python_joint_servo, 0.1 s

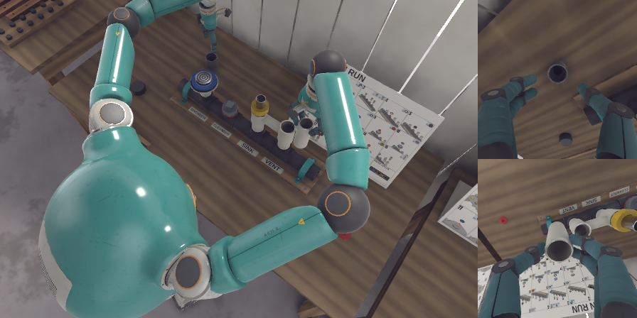R joints 145 50 -89 81 119 -95 -31, 527 -59 312, 0 1 -100, -4 100 1, 31, tips 0 -24 144, 12 25 146, -12 25 147. L joints 102 86 -75 64 -80 87 -107, 571 520 124, 0 0 -100, -32 -95 0, 64, tips 0 41 145, 12 -40 147, -12 -40 146. Torso joints 355. Base. Camera 89 -367 1101, 26 37 -89, 83 -56 1
right.servo_j([2.537, 0.881, -1.549, 1.411, 2.078, -1.666, -0.540])
right.gripper.move(0.031)
right.move_thumb(0.000, -0.024, 0.144)
right.move_index(0.012, 0.025, 0.146)
right.move_middle(-0.012, 0.025, 0.147)
left.servo_j([1.785, 1.504, -1.314, 1.120, -1.392, 1.514, -1.863])
left.gripper.move(0.064)
left.move_thumb(0.000, 0.041, 0.145)
left.move_index(0.012, -0.040, 0.147)
left.move_middle(-0.012, -0.040, 0.146)
torso.move(0.355)
base.move(0.000, 0.000, 0.000)

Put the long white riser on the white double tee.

right.servo_j([2.555, 0.682, -1.538, 1.115, 2.068, -1.727, -0.614])
right.gripper.move(0.016)
right.move_thumb(0.000, 0.016, 0.122)
right.move_index(0.012, -0.009, 0.131)
right.move_middle(-0.012, -0.011, 0.131)
left.servo_j([1.784, 1.504, -1.314, 1.119, -1.390, 1.514, -1.864])
left.move_index(0.012, -0.041, 0.147)
